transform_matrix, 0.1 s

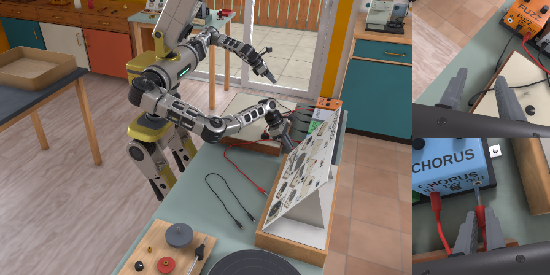R 571 69 55, 56 2 -83, 4 -100 0, 12. L 374 462 160, 60 32 -73, 47 -88 -1, 40. Base. Camera 754 -1165 948, -35 74 -58, 91 42 -1
right matrix: 0.827 0.042 0.561 0.571 0.035 -0.999 0.023 0.069 0.561 0.000 -0.828 0.055; gripper: 0.012
left matrix: 0.649 0.468 0.600 0.374 0.339 -0.884 0.322 0.462 0.681 -0.006 -0.732 0.160; gripper: 0.040
base: 0.000 0.000 0.000

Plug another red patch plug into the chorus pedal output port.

right matrix: 0.830 0.046 0.556 0.571 0.038 -0.999 0.027 0.070 0.557 -0.001 -0.831 0.050; gripper: 0.000
left matrix: 0.650 0.468 0.599 0.375 0.339 -0.884 0.322 0.462 0.680 -0.006 -0.733 0.160
